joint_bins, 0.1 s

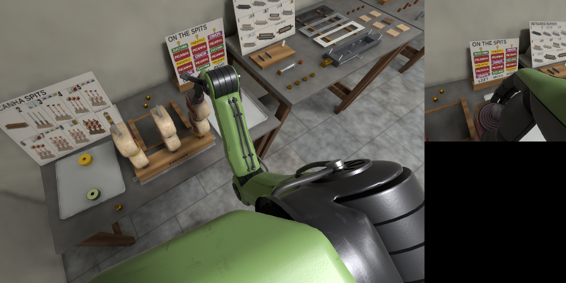R joints 19 3 120 -95 43, 558 -157 352, 25 36 -90, 83 -56 0, 49, tips 15 15 124, 23 78 125, 6 80 125, -11 43 56. Torso joints 816. Base. Camera 111 -27 834, 46 -20 -87, -40 -92 0

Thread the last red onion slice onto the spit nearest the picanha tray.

128 128 128 128 128 140 128 128 128 128 129 128 128 129 128 128 128 128 128 128 128 128
